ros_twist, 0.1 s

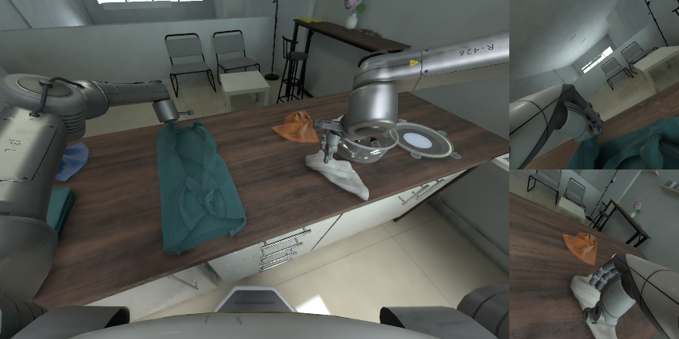R 535 -228 1003, 1 0 -100, 97 -25 1, 45, tips 14 20 134, 25 81 135, 6 81 135, -11 82 131. L 891 404 894, 36 19 -91, -81 -42 -41, 0, tips 17 -44 135, 25 -53 135, 9 -55 136, -11 -51 131. Base. Head 0 49. Camera 135 0 1377, 66 0 -75, 0 -100 0

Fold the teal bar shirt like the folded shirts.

right_twist: {linear: {x: 0.000, y: 0.000, z: 0.000}, angular: {x: 0.00, y: 0.00, z: 0.00}}
right_gripper: {position: 0.045}
right_thumb: {thumb_x: 0.000, thumb_y: 0.000, thumb_z: 0.000}
right_index: {index_x: 0.000, index_y: 0.000, index_z: 0.000}
right_middle: {middle_x: 0.000, middle_y: 0.000, middle_z: 0.000}
right_ring: {ring_x: 0.000, ring_y: 0.000, ring_z: 0.000}
left_twist: {linear: {x: 0.016, y: -0.005, z: -0.062}, angular: {x: 0.02, y: -0.07, z: 0.00}}
left_gripper: {position: 0.000}
left_thumb: {thumb_x: 0.000, thumb_y: 0.000, thumb_z: 0.000}
left_index: {index_x: 0.000, index_y: 0.000, index_z: 0.000}
left_middle: {middle_x: 0.000, middle_y: 0.000, middle_z: 0.000}
left_ring: {ring_x: 0.000, ring_y: 0.000, ring_z: 0.000}
cmd_vel: {linear: {x: 0.000, y: 0.000}, angular: {z: 0.00}}
head: {pan: 0.00, tilt: 0.00}
